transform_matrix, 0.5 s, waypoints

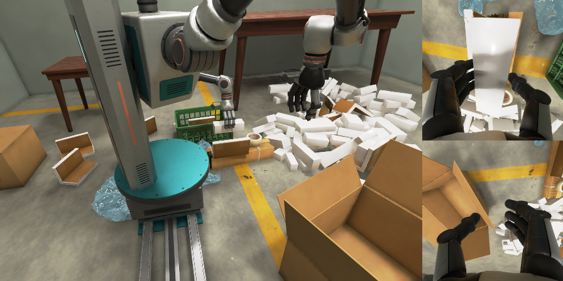R 362 -427 573, 0 0 -100, 40 92 0, 46, tips 0 -33 145, 23 31 147, 0 31 147, -23 31 147. L 457 98 264, -11 -26 -96, 37 89 -28, 55, tips 0 38 145, 23 -35 146, 0 -35 147, -23 -35 146. Base. Camera -242 -807 888, 45 71 -54, 83 -56 -3
right matrix: -0.916 0.402 0.000 0.362 0.402 0.916 0.000 -0.427 0.001 0.000 -1.000 0.573; gripper: 0.046; thumb: 0.000 -0.033 0.145; index: 0.023 0.031 0.147; middle: 0.000 0.031 0.147; ring: -0.023 0.031 0.147
left matrix: -0.923 0.367 -0.114 0.457 0.384 0.887 -0.257 0.098 0.007 -0.281 -0.960 0.264; gripper: 0.055; thumb: 0.000 0.038 0.145; index: 0.023 -0.035 0.146; middle: 0.000 -0.035 0.147; ring: -0.023 -0.035 0.146
base: 0.000 0.000 0.000

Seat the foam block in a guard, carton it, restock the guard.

right matrix: -0.916 0.402 0.000 0.362 0.402 0.916 0.000 -0.427 0.000 0.000 -1.000 0.572; gripper: 0.045
left matrix: -0.922 0.373 -0.108 0.453 0.388 0.884 -0.259 0.095 -0.001 -0.281 -0.960 0.216; gripper: 0.039; thumb: 0.000 0.033 0.144; index: 0.023 -0.033 0.146; middle: 0.000 -0.032 0.147; ring: -0.023 -0.032 0.146
